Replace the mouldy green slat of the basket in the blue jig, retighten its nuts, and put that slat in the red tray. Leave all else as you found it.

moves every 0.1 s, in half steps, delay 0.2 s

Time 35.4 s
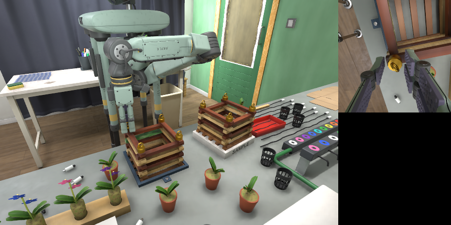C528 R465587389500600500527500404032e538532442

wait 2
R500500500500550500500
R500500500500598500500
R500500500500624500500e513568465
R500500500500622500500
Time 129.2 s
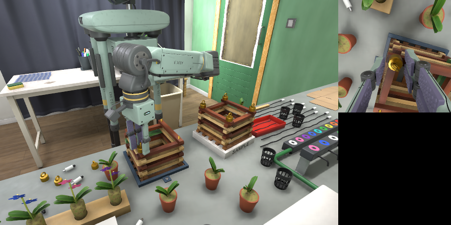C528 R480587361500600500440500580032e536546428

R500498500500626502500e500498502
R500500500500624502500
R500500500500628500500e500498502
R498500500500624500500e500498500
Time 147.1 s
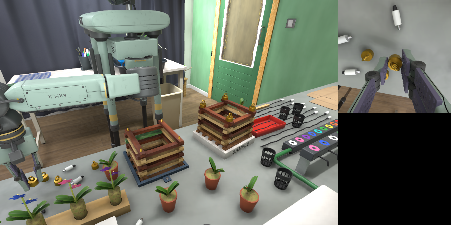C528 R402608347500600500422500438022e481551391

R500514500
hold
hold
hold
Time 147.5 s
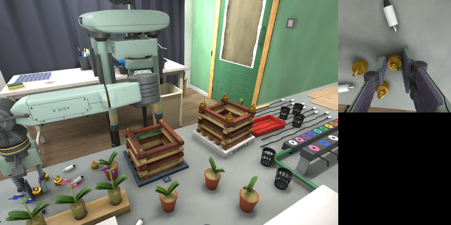C528 R402616347500600500418500443029e481555390

hold
R502460500
R504422500500500500492
R519404507
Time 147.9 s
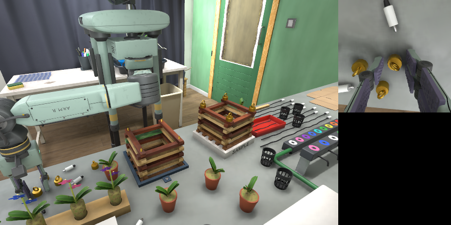C528 R402616347500600500418500443036e481555390

R537412517
R566428529
R587440538500502500500
R602452544502504500500e598480543
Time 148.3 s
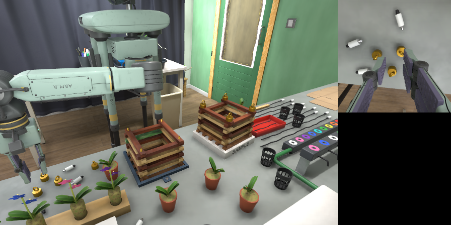C528 R407598349500600500418500443028e484547393

R610460548502504500500e602486550
R610468548502504500500e598492555
R614472548
R612476548502504500500
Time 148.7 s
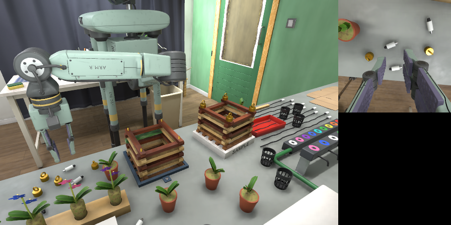C528 R428588359499600499416499445028e503541402

R616480549502506498500
R616482549
R616482551502504500500e580514582
R616484549502504500500e577522584
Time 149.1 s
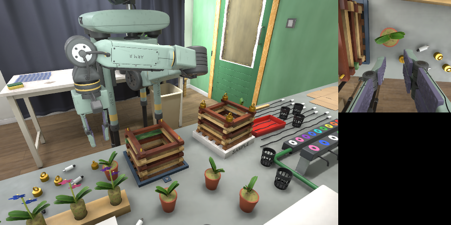C528 R451583368500600499415499448028e523540416

R616486549502504500500e567514591
R612490548502504498500e558492606
R614492550502504498500e550494609
R612496550502504500500e541492611
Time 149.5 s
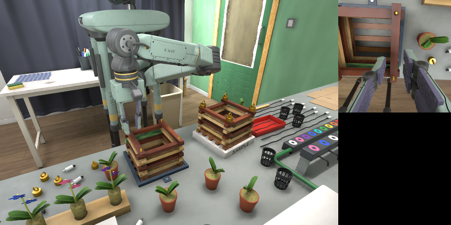C528 R471580377499600499414499450028e538543433

R606504546502504500500e532494608
R581514534
R554526524
R527540512
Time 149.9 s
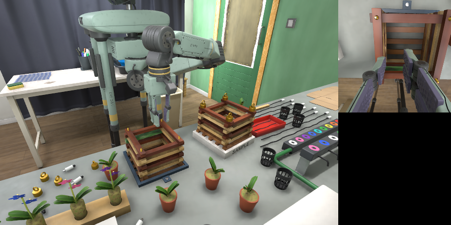C528 R496580388499600500412499452028e547542456

R508546503
R500542500
R500532498
R500518500
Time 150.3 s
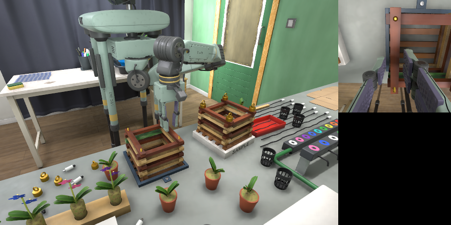C528 R501588390500600500412500453028e550546463

hold
hold
hold
R500498500500500500481
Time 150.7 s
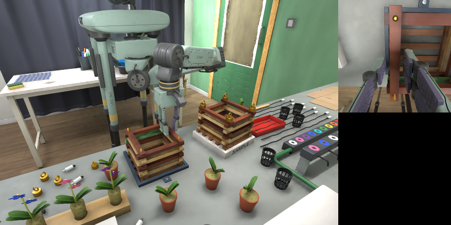C528 R501591390500600500412500452028e551548463

hold
hold
hold
hold
hold
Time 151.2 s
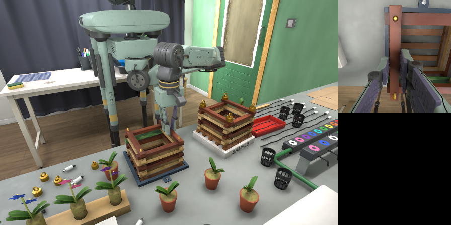C528 R501591390500600500412500452016e551548463

R500500500500500500493
hold
R500490500
R500470500
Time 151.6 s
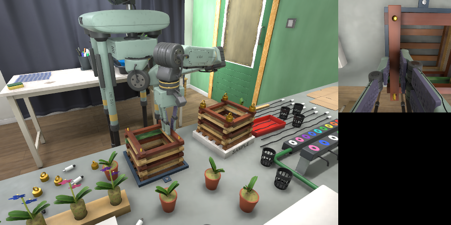C528 R501591390500600500412500452015e551548463

R500456498
R500458500
R500470500
hold
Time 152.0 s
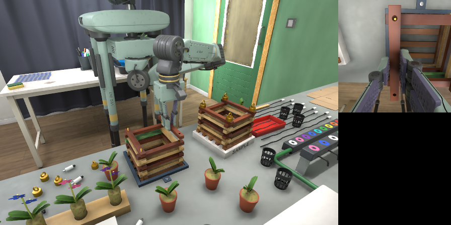C528 R501584390500600500412500452015e550545463

R500496500
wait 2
R514488505498500500500
R531478512
R554488520e502486554
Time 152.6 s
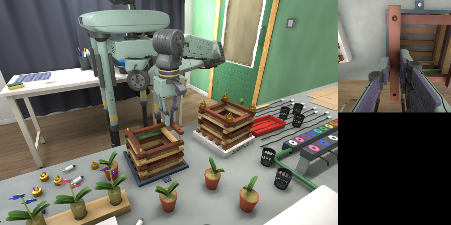C528 R501582390500600500412500452015e549543463

R568516525500502500500e505496564
R570554525
R556586520
R537608513
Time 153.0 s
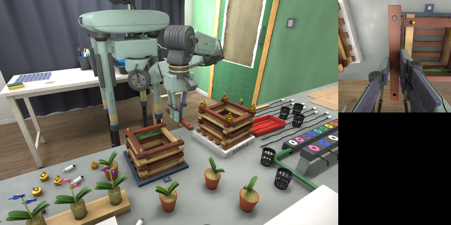C528 R511580394500600500412500453015e550542472

R523620508
R510612505500502500500
R504592502
R500564500
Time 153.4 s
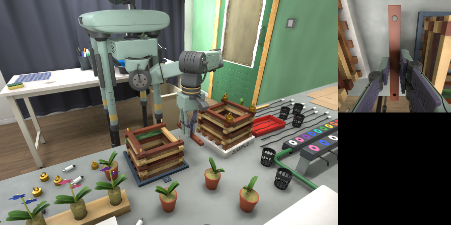C528 R519601397500600500412500453015e553554480

R500542500500500498513
R500520500
hold
hold
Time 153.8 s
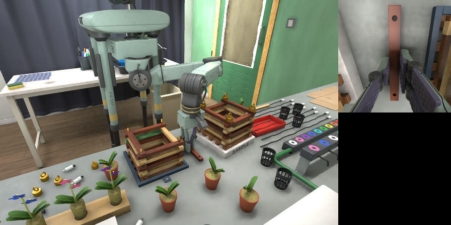C528 R520616397500600500411500454016e554561481

hold
hold
R500476500
R498450500
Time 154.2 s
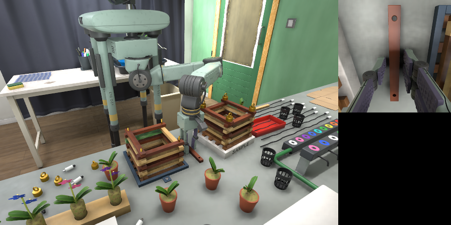C528 R520617397500600500411500454028e554561480

R496416500
R494392496e491452489
R483378491
R471382486
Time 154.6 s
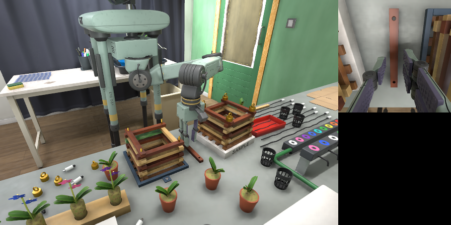C528 R519604397500600500411500454028e554556480

R454386479500498502500
R438402471
R419420460
R402440451
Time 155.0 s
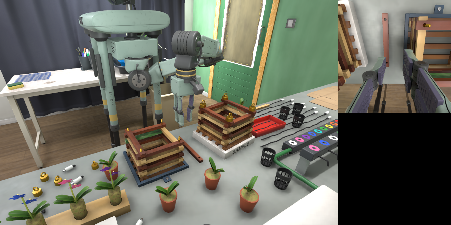C528 R514583395500600499411500454028e551544475

R392466448
R390488448
R390510448500500500500e464494398
R398530452e470522396
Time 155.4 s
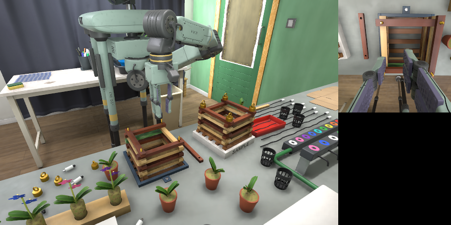C528 R493570384500600500412500453028e544532459

R425556464e482532423
R452574478e493530454
R477576490e504530480
R494562496
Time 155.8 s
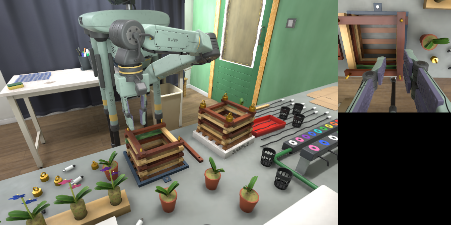C528 R474577376500600500412500453028e537533440

R500546500
R502530502
R500516500
R500506500
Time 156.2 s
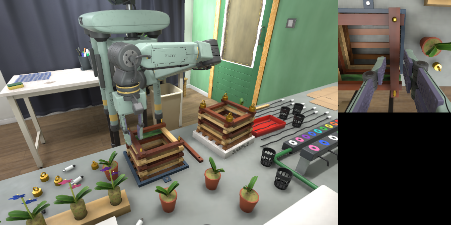C528 R472589375500600500412500453028e538538437

hold
hold
R500498500500500500481
hold
R500500500
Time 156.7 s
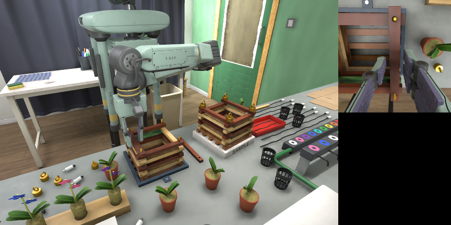C528 R472591375500600500412500453028e538539437

hold
hold
hold
R500500500500500500493
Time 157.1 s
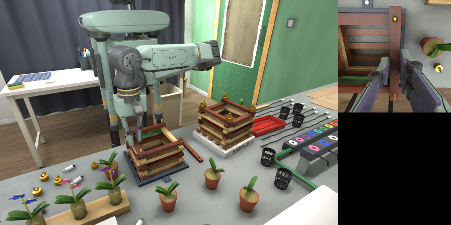C528 R472590375500600500412500453015e538539437

hold
R500498500
R500480500
R500462500500498500500
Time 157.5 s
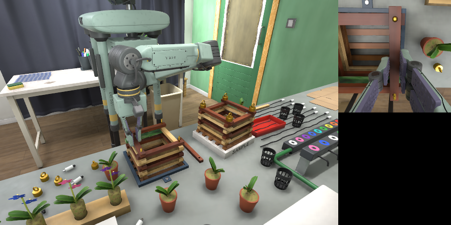C528 R472590375500600500412500453015e538539437

R502456500
R500464500
R500478500
hold
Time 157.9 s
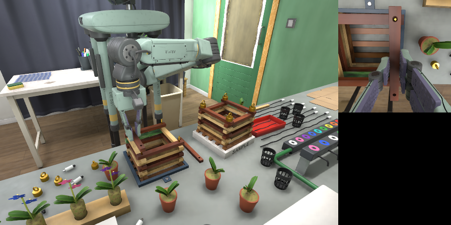C528 R472584375500600500412500453015e537536437

R500500500
hold
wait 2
R525496510
R552490524
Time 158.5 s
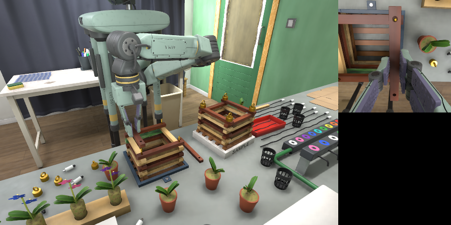C528 R473582375500600500412500453015e537535437

R581484538
R596482547502502500500
R606482550e541524585
R610486552e537530587
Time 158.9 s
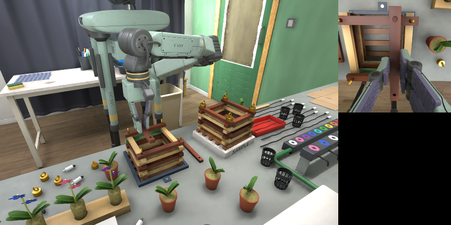C528 R482580379500600499412499453015e541536446

R606504548
R600526547e521520591
R585558540e515516587
R567584531e513528569
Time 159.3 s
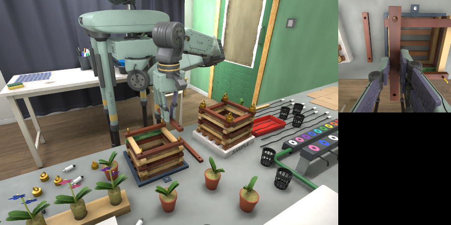C528 R503578389499600500412499453015e549542464

R546604521e515548545
R529610514e516558531
R515600507498502498500
R506586504
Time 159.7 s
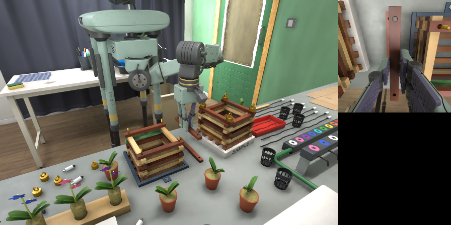C528 R518593396499600501412500453015e552548478

R502560502
R500542500500500500513
R500518500
R500506500
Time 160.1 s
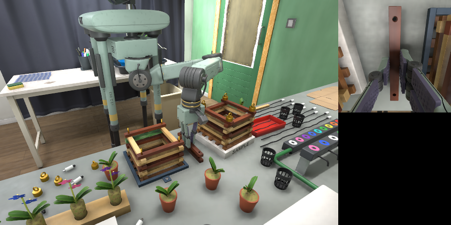C528 R520611397500600500411500454015e554557481

hold
hold
hold
hold
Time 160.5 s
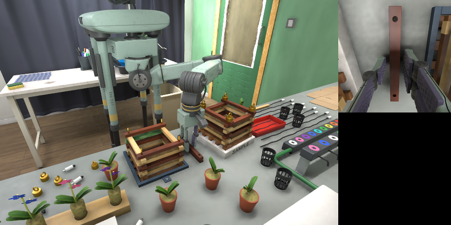C528 R520614397500600500411500454028e554558481

hold
R500478500
R498450500500502500500
R496416500500512500500
R492392499500528500500
R480382500500554500500e485440487
